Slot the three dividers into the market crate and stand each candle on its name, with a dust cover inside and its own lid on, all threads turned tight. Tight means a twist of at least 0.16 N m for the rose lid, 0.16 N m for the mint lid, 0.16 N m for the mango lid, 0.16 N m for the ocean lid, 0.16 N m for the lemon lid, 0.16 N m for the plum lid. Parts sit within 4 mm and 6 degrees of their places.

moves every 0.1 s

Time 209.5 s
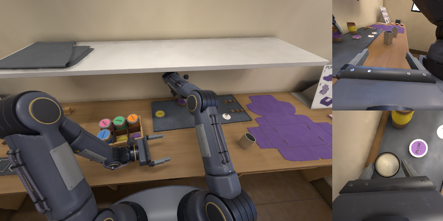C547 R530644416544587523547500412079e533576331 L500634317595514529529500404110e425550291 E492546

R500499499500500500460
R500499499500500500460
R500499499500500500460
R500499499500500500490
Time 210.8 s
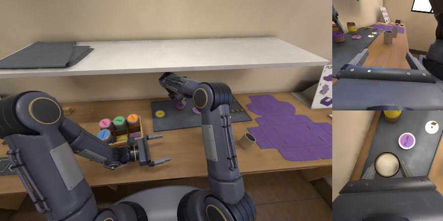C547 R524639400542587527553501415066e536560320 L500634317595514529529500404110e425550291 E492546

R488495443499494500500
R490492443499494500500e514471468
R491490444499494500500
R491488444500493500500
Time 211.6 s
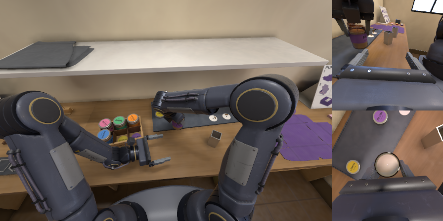C547 R516631353536587533568500427066e547539291 L500634317595514529529500404110e425550291 E492546

R491488444500493500500
R490488444500493499500
R487487445500494499500
R477490450500494499500
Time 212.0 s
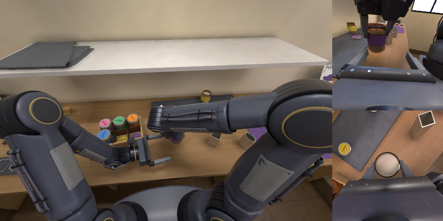C547 R512626330532587538575501434066e554535279 L500634317595514529529500404110e425550292 E492546

R466495458500494499500 L500500500500500500470
R461501470500495499500
R463504483500497500500 L500500499501500500460
R477505493 L500499499501500500460
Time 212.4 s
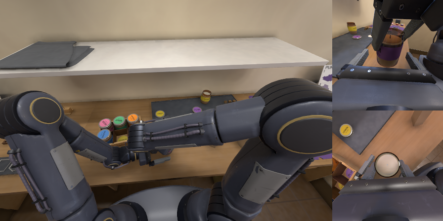C547 R498627317531586540579500439066e545535279 L500634317595514529529500404103e425550292 E492546

R491505497500499500500 L501499499500500500460
R499503499 L501499499500500500460
L501500499500500500460
L500500499500500500460
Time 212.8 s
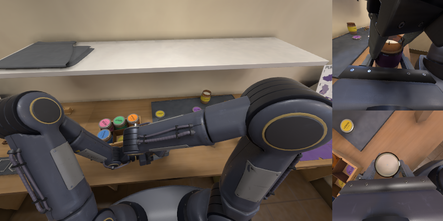C547 R496628316530586540580500440066e542535280 L500634317595514529529500404066e425550292 E492546

L500499499500500500490
L500499499500500500490
L500499499500500500490
hold
hold
R501500499500500500516
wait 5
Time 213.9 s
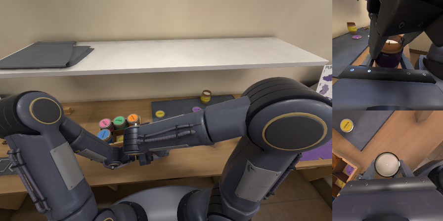C547 R496628317530587540580500440066e543535280 L500634317595514529529500404066e425550292 E492546

hold
hold
hold
hold
R500496500 L502499498
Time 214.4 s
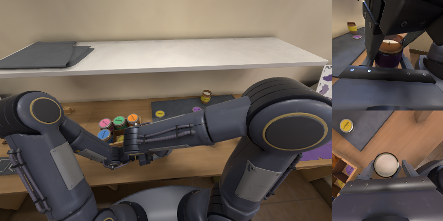C547 R496628316530587540580500440082e543535280 L500634317595514529529500404066e425550292 E492546

R500489500
R500480500
R500473499
R505472502499499500500
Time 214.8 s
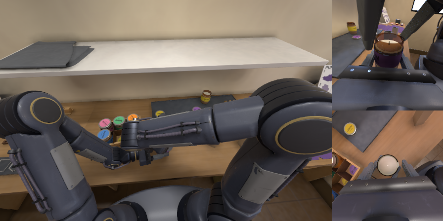C547 R496621317530587540580500440082e546534278 L500634317595514529529500404066e425550292 E492546

R513479508498497500500
R523489516495495500460
R530498522493492500460
R535506525492490500460
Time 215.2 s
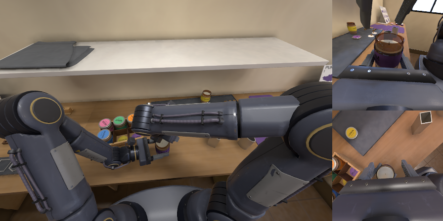C547 R504616323527589536584496446072e556534276 L500634317595514529529500404066e425550292 E492546

R539512528492489500460
R541515529492489500462
R542517530492488501500
R541518530492488501500
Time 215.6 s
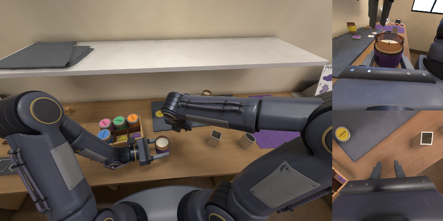C547 R521622336521593529592491462029e565535275 L500634317595514529529500404066e425550292 E492546

R543519530492488501500
R541518530492488501500
R542517530493488501500
R542517530493488501500
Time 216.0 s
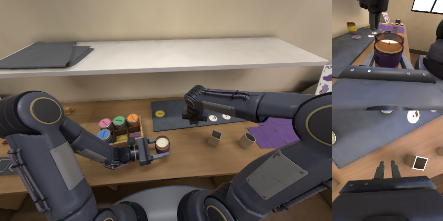C547 R539630349515597520597489479020e567537279 L500634317595514529529500404066e425550292 E492546

R541517529493488502500
R540517529493488502500
R542516530494487503500
R540515530494487503500
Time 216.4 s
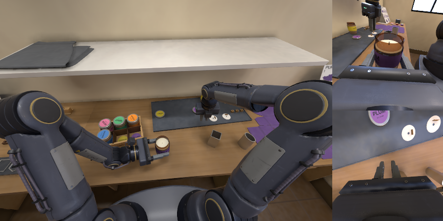C547 R556637362509599512600492497020e569541289 L500634317595514529529500404066e425550292 E492546

R540516529494488503500
R538516528494488503500
R537515527494487503500
R534514524495489503500
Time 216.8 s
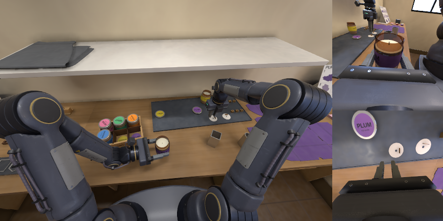C547 R573644375502600503599497516020e573550303 L500634317595514529529500404066e425550292 E492546

R528514520497492502500
R519511514499495501500
R508508506
R502505501500499500500
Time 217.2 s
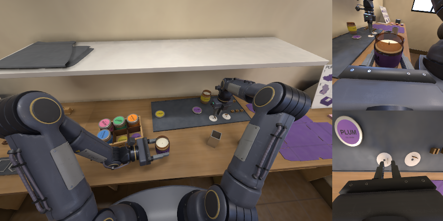C547 R581650381500600500597500524020e576557310 L500634317595514529529500404066e425550292 E492546

hold
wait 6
R499499499
hold
hold
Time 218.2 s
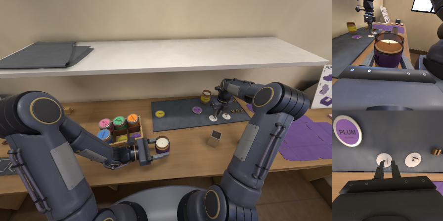C547 R581650381500600500597500524020e576557311 L500634317595514529529500404066e425550292 E492546

hold
R500501498500506500500
R500504497500511500500
R499507497500509500500
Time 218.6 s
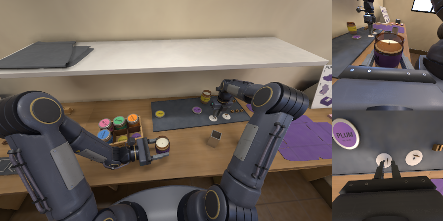C547 R581652381500600500599500515020e576557311 L500634317595514529529500404066e425550292 E492546

R499509498
R499508499
R500506499
hold
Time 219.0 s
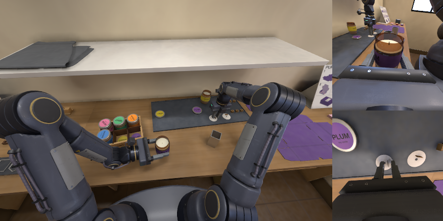C547 R581655380500600500599500514020e576558312 L500634317595514529529500404066e425550292 E492546

R500500499
R499499499500500500480
hold
hold
R500499499
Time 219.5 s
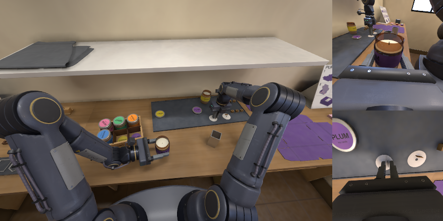C547 R581655380500600500599500514004e576558312 L500634317595514529529500404066e425550292 E492546

hold
hold
R500498499
R500493499
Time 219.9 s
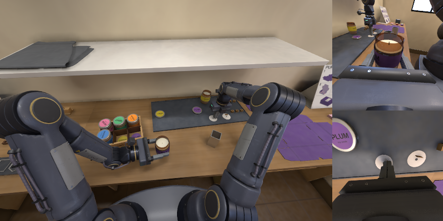C547 R581655380500600500599500514000e576558312 L500634317595514529529500404066e425550292 E492546

R498487498
R488481491501497500500
R477477483501494501500
R467475475502490502500
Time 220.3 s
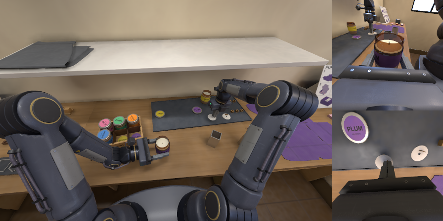C547 R575647376499600501598501520000e575553307 L500634317595514529529500404066e425550292 E492546

R461476471502487503500
R457476468502485503500
R457477467502486503500
R457478467502486503500
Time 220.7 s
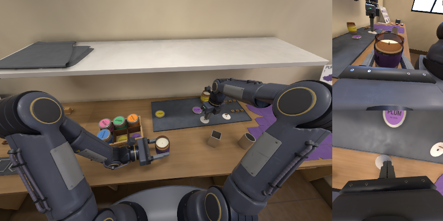C547 R557637362494600504592504540000e573544293 L500634317595514529529500404066e425550292 E492546

R457478468502485503500
R457477468502485503500
R457476468503486503500
R457476468503486503500
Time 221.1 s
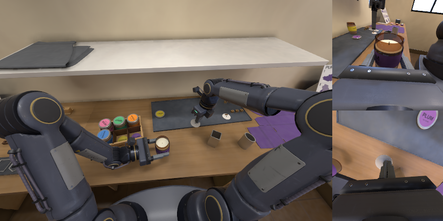C547 R539628349489599506581505558000e573539280 L500634317595514529529500404066e425550292 E492546

R457475467503485503500
R458475468503485503500
R457475468503485502500
R458477468503486502500
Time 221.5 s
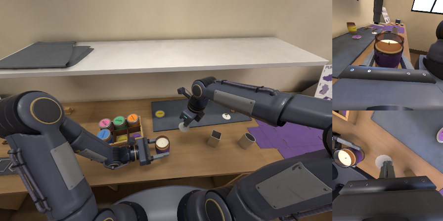C547 R521617336485598508566504575000e573537271 L500634317595514529529500404066e425550292 E492546

R457479469504486503500
R456484467504486503500
R456490468504487502500
R461498471503489501500
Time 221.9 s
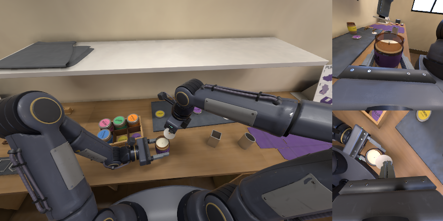C547 R503612323480597511550501586000e574537267 L500634317595514529529500404066e425550292 E492546

R469504477502492501500
R483506488501496501500
R494506495
R500504499
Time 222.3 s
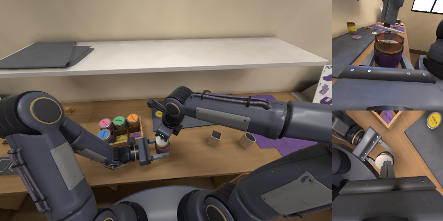C547 R497614318479597511545500589000e572536270 L500634317595514529529500404066e425550292 E492546

hold
hold
hold
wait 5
R501505499500500501500
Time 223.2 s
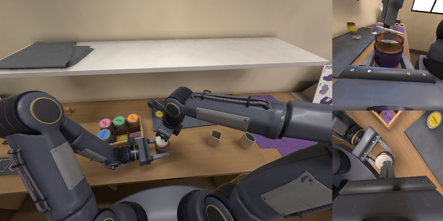C547 R497615318479597511546500589000e572536270 L500634317595514529529500404066e425550292 E492546

R501510499
R501510499
R501508498
R501507498
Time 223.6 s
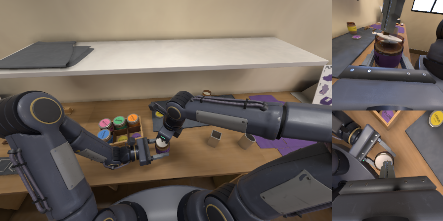C547 R497619318478597511546501589000e572536270 L500634317595514529529500404066e425550292 E492546

R501507499500500499500
R500506500498500494500
R499505500494500489500
R498504500492500486500
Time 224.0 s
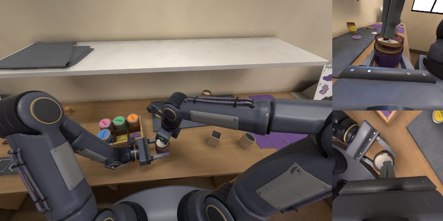C547 R497621318486599507546500589000e568537276 L500634317595514529529500404066e425550292 E492546

R498503500493500486500
R499502499496500491500
hold
hold
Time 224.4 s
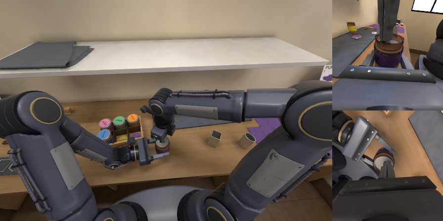C547 R497622318500600500546500589000e562537284 L500634317595514529529500404066e425550292 E492546

hold
R500500499500500500510
R500500499500500500508
hold
hold
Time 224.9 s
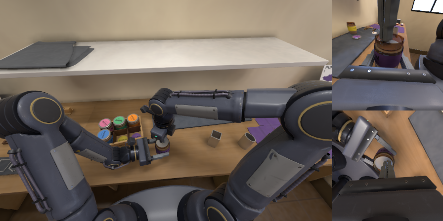C547 R497622318500600500546500589004e562537284 L500634317595514529529500404066e425550292 E492546

hold
hold
R500498500
R500490499
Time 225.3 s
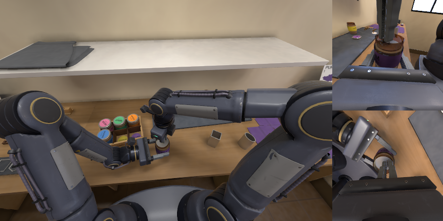C547 R497622318500600500546500589007e562537284 L500634317595514529529500404066e425550292 E492546

R502482500500499501500
R510481507500497501500
R519486517500494500540 L500499499
R528494527500490499540
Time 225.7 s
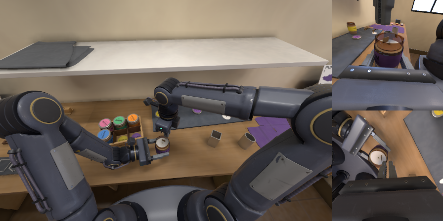C547 R502615323499600500540501592007e565537281 L500634317595514529529500404066e425550292 E492546

R533502532501487499540
R536511534501486500540
R535519534500485500540
R533527534500485500540e506508519
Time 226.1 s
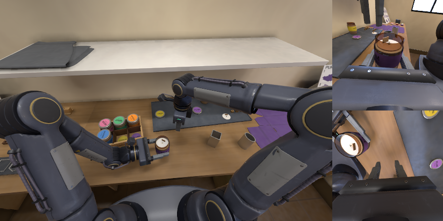C547 R516621338499600499520501598048e568538283 L500634317595514529529500404066e425550292 E492546

R530530533501485500538
R529530534501485500500
R528528535501486499500
R528525539501486499500
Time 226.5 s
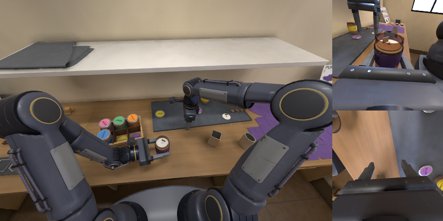C547 R529634353500600500499500600079e570543293 L500634317595514529529500404066e425550292 E492546

R529522541501485500500
R529520542501485500500
R529519544501485500500
R528517545500485500500
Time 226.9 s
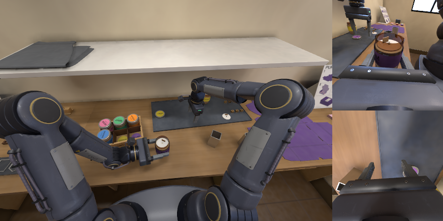C547 R541642372499600500477500597079e572551306 L500634317595514529529500404066e425550292 E492546

R527515545501486500500
R525512545501485499500
R522509542501486499500
R518506538501489500500
